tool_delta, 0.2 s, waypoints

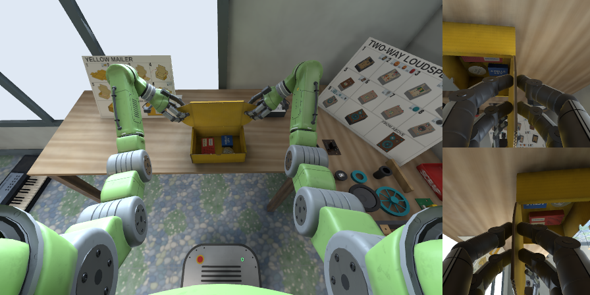R 124 526 547, -65 76 5, -4 3 -100, 0, tips 18 -8 147, 18 8 147, -18 8 147, -18 -7 147. L -161 526 537, 65 75 10, -11 -3 99, 0, tips 19 6 147, 18 -10 147, -18 -11 147, -18 6 147. Base. Head 0 55. Camera 687, 0 82 57, 100 0 0

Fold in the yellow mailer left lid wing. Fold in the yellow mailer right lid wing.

R499509502516499516500t500529479i500458468m500458467r500540469 L499491502484499485499t500479487i500528482m500530482r500472480 B500500500
